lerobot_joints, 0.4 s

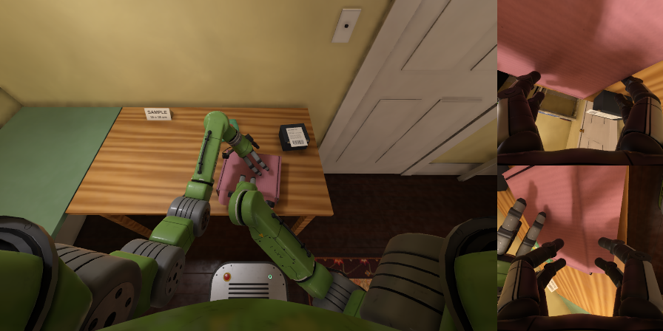R joints -49 -35 50 105 120 114 18, 392 18 112, 55 6 -83, -82 23 -52, 51, tips 18 -31 147, 18 35 146, -18 32 147, -18 -32 147. L joints -11 15 27 65 79 -123 -100, 554 -40 86, -2 -58 -81, 95 24 -19, 120, tips 19 68 147, 18 -68 146, -18 -68 147, -18 68 146. Torso joints 707. Base. Head 0 57. Camera 102 0 741, 54 0 -84, 0 -100 0
{"right_j1.pos": -49.2, "right_j2.pos": -35.5, "right_j3.pos": 50.3, "right_j4.pos": 104.5, "right_j5.pos": 120.2, "right_j6.pos": 114.0, "right_j7.pos": 17.7, "right_grip.pos": 40, "right_thumb_x.pos": 18.2, "right_thumb_y.pos": -31.5, "right_thumb_z.pos": 146.6, "right_index_x.pos": 18.4, "right_index_y.pos": 35.2, "right_index_z.pos": 146.4, "right_middle_x.pos": -18.4, "right_middle_y.pos": 32.0, "right_middle_z.pos": 146.6, "right_ring_x.pos": -18.4, "right_ring_y.pos": -32.3, "right_ring_z.pos": 146.7, "left_j1.pos": -10.9, "left_j2.pos": 15.5, "left_j3.pos": 27.1, "left_j4.pos": 65.2, "left_j5.pos": 78.5, "left_j6.pos": -123.5, "left_j7.pos": -100.0, "left_grip.pos": 95, "left_thumb_x.pos": 18.6, "left_thumb_y.pos": 68.4, "left_thumb_z.pos": 146.6, "left_index_x.pos": 18.4, "left_index_y.pos": -67.7, "left_index_z.pos": 146.4, "left_middle_x.pos": -18.4, "left_middle_y.pos": -68.1, "left_middle_z.pos": 146.8, "left_ring_x.pos": -18.4, "left_ring_y.pos": 67.8, "left_ring_z.pos": 146.4, "t1.pos": 707.3, "forward.pos": 0.0, "left.pos": 0.0, "turn_left.pos": 0.0, "pan.pos": 0.0, "tilt.pos": 57.2}

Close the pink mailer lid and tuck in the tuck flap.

{"right_j1.pos": -51.2, "right_j2.pos": -36.1, "right_j3.pos": 52.9, "right_j4.pos": 102.9, "right_j5.pos": 117.1, "right_j6.pos": 119.3, "right_j7.pos": 15.0, "right_grip.pos": 29, "right_thumb_x.pos": 18.2, "right_thumb_y.pos": -23.4, "right_thumb_z.pos": 146.6, "right_index_x.pos": 18.4, "right_index_y.pos": 27.6, "right_index_z.pos": 146.5, "right_middle_x.pos": -18.4, "right_middle_y.pos": 24.2, "right_middle_z.pos": 146.6, "right_ring_x.pos": -18.4, "right_ring_y.pos": -24.5, "right_ring_z.pos": 146.7, "left_j1.pos": -10.9, "left_j2.pos": 15.3, "left_j3.pos": 27.0, "left_j4.pos": 65.6, "left_j5.pos": 78.4, "left_j6.pos": -123.4, "left_j7.pos": -100.8, "left_grip.pos": 95, "left_thumb_x.pos": 18.7, "left_thumb_y.pos": 68.2, "left_thumb_z.pos": 146.7, "left_index_x.pos": 18.4, "left_index_y.pos": -67.4, "left_index_z.pos": 146.8, "left_middle_x.pos": -18.4, "left_middle_y.pos": -67.5, "left_middle_z.pos": 147.0, "left_ring_x.pos": -18.4, "left_ring_y.pos": 67.8, "left_ring_z.pos": 146.4, "t1.pos": 707.3, "forward.pos": 0.1, "left.pos": -0.1, "turn_left.pos": 0.0, "pan.pos": 0.1, "tilt.pos": 57.2}
